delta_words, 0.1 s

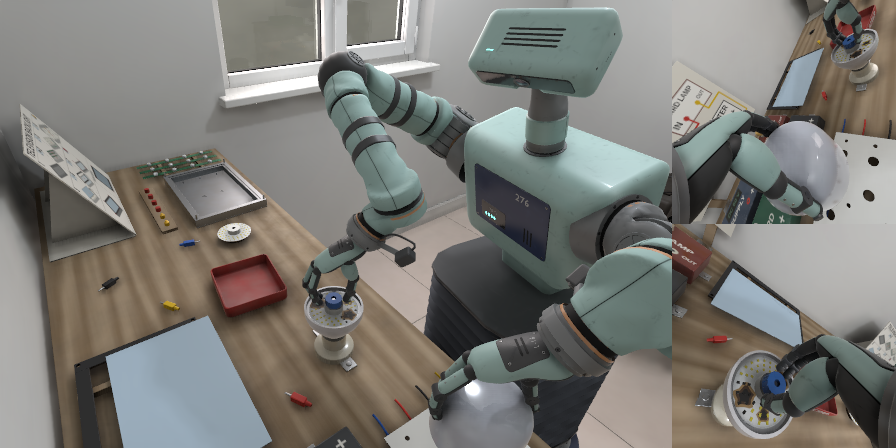R -6 465 496, 0 100 -1, -100 0 -9, 32, tips 14 17 105, 18 62 105, 3 61 105. L 158 398 259, 0 100 0, 100 0 -2, 81, tips 13 13 102, 18 -89 103, 3 -89 105. Base. Camera 591, 0 54 84, 100 0 0

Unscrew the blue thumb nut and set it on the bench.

R down 1 away 1 cw 25 open 1t500500500i500500500m500500500 L right 0 close 6t499481503i498527503m502514501 B500500500
